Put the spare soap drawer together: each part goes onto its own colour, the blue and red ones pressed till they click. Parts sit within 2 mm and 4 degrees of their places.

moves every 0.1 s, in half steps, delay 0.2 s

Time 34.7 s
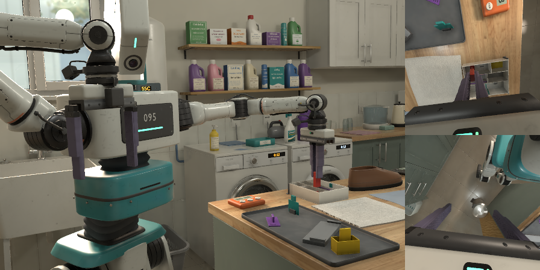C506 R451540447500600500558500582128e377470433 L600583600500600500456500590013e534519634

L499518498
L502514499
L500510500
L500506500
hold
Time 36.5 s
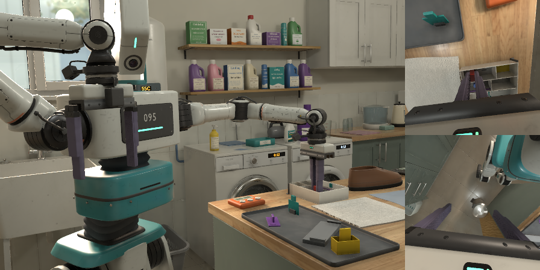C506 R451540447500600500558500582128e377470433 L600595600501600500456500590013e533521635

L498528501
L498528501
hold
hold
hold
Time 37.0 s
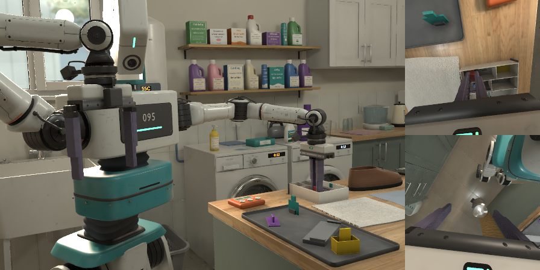C506 R450540446500600500558500582128e377470433 L600596600501600500456500590013e534521634

hold
L500522500
L500514500
L500506500
L500498500
L499494498
L499492498
L500492500
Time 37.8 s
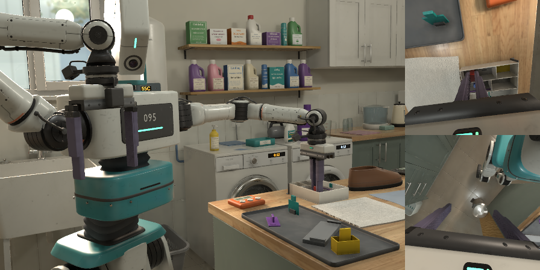C506 R451540447500600500558500582128e377470433 L600596600501600500456500590013e533521635

hold
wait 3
L500500500
L500502500
L500504500
L500504500
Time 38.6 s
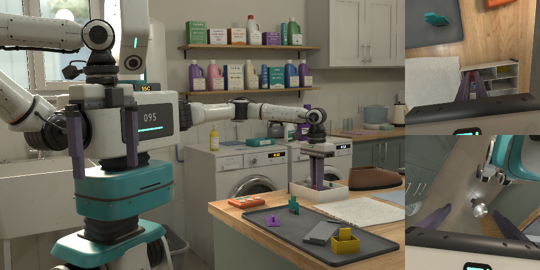C506 R451540447500600500558500582128e377470433 L600595600500600499456501590013e533521635

hold
hold
L498500501500500500512
hold
L500500500
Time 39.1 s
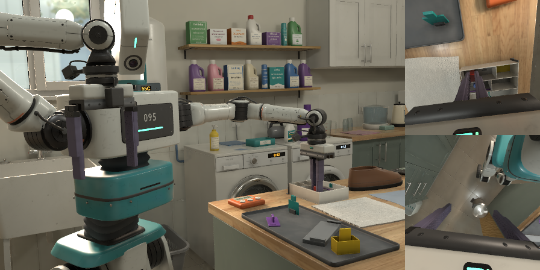C506 R451540447500600500558500582128e377470433 L600596600501600500456500590013e533521635

hold
hold
hold
L500498500
L500484500
L499464498500498500500
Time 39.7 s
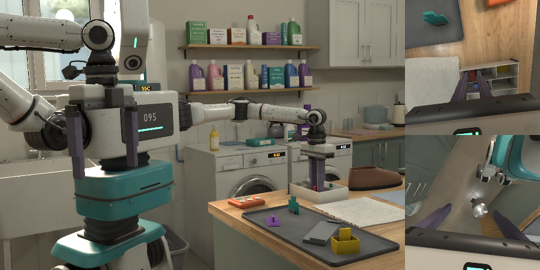C506 R451540447500600500558500582128e377470433 L600596600501600500456500590025e533521635

L491438492500494500500
L479420481500488500500
L462430459500478500500
L444452440500466503500
L431474427500458503500
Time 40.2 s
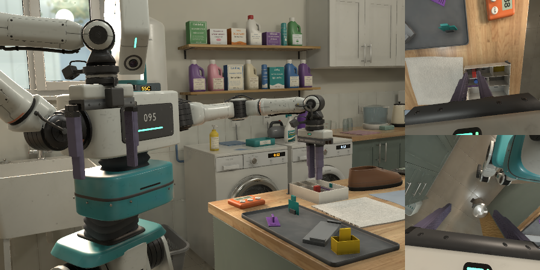C506 R451540447500600500558500582128e377470433 L597581597501600500450501587025e532520636

L424490420500452500500
L420500415498450501500
L419502414498450501500
L419502414500450503500
L420502413498452501500e524486473
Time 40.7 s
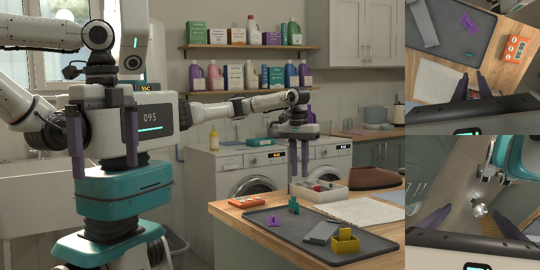C506 R451540447500600500558500582128e377470433 L577576576501600500419501558025e532519636

L421506414497452502500e528484468
L424512420497452502500e532486459
L436526433498460501500
L452536449498470501500
L471538470498482501500
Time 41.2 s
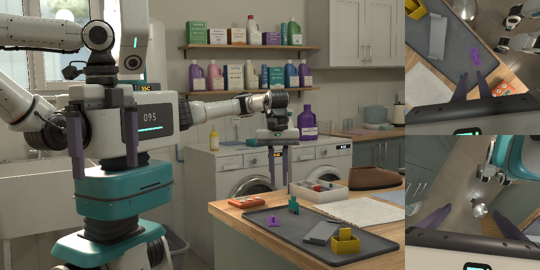C506 R451540447500600500558500582128e377470433 L556578553501600500402501517025e539516628

L488530484498492501500
L495516494
hold
hold
hold
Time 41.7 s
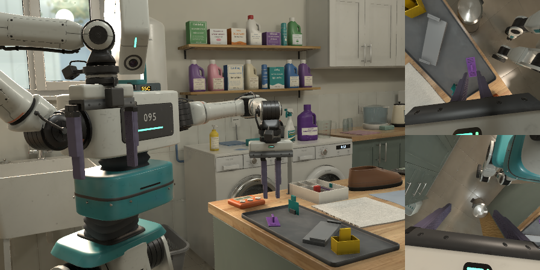C506 R451540447500600500558500582128e377470433 L550585547500600500400500506025e543517622

hold
L502512499
L502524496500498500500
L502540496
L503552495
L502554496
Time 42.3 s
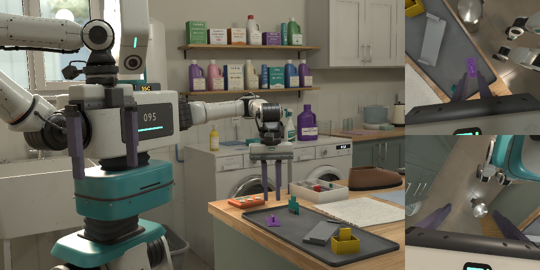C506 R451540447500600500558500582128e377470433 L550588547500600500400500505025e544518622

L500548497
L500538497500500500500
L500524500
L500512500
hold
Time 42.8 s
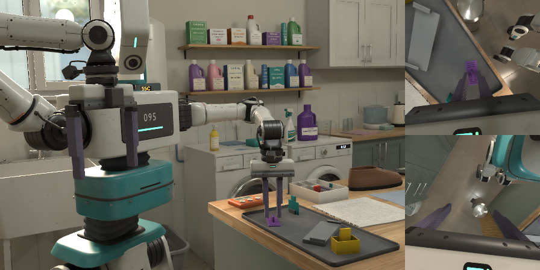C506 R451540447500600500558500582128e377470433 L551601546500600500400500505025e545521620

hold
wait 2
L500498500500500500475
hold
L500500500
hold
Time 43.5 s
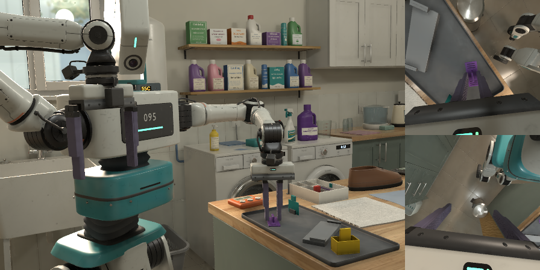C506 R451540447500600500558500582128e377470433 L551602546500600500400500505025e545522620

hold
hold
L500490500
L500472500
L502444503
L505414506500498500500e492472512
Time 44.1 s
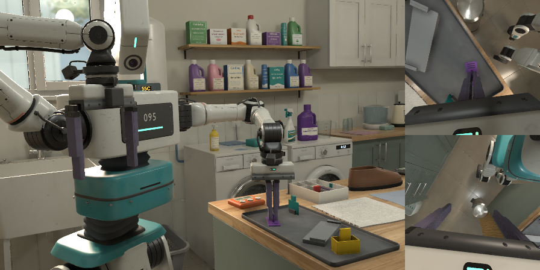C506 R451540447500600500558500582128e377470433 L551601546500600500400500505005e545522620

L517404518500494500500e487468518
L536416538501490502500
L559440561501486502500
L575470578501482502500
L584490589500480500500
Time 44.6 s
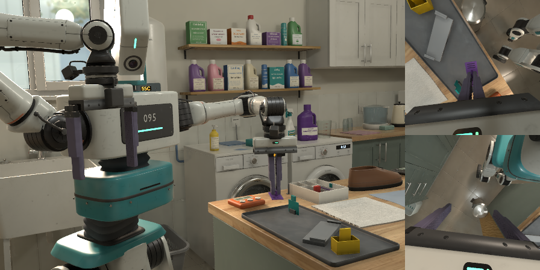C506 R451540446500600500558500582128e377470433 L555580550500600500400500501005e542516625

L586498592502478499500
L586500592502478499500
L586502592502478499500
L589502593502478499500
L589502593503478498500
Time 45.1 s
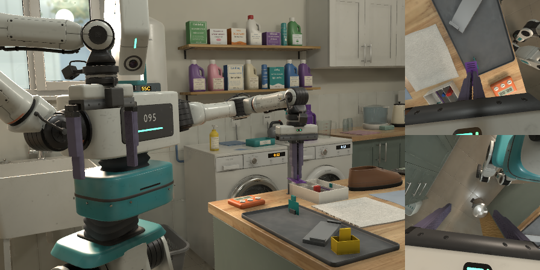C506 R451540447500600500558500582128e377470433 L577576574499600499402499481005e534519634

L587506590503480498500
L582512583500480497500
L569528570500482497500e513492482
L550548550503488498500
L532552528503494498500
